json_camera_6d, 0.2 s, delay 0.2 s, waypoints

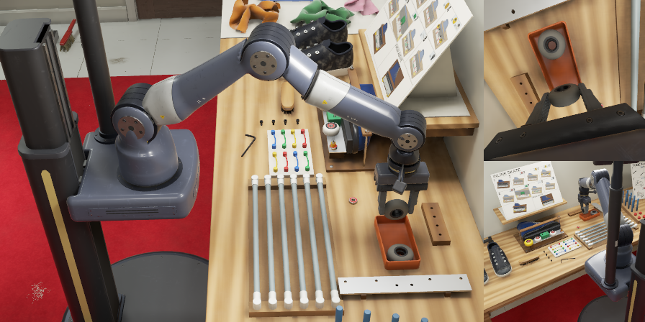R 356 109 1534, 3 77 64, -100 3 1, 56. Base. Camera 1144, -4 -77 -63
{"arm": {"position": [0.356, 0.109, 1.534], "rotation": [0.011, 0.636, -0.772, -1.000, 0.029, 0.009], "gripper": 0.056}, "base": [0.000, 0.000, 0.000]}

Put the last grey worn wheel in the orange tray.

{"arm": {"position": [0.356, 0.115, 1.539], "rotation": [0.029, 0.757, -0.653, -0.999, 0.035, -0.003], "gripper": 0.054}, "base": [0.000, 0.000, -0.001]}
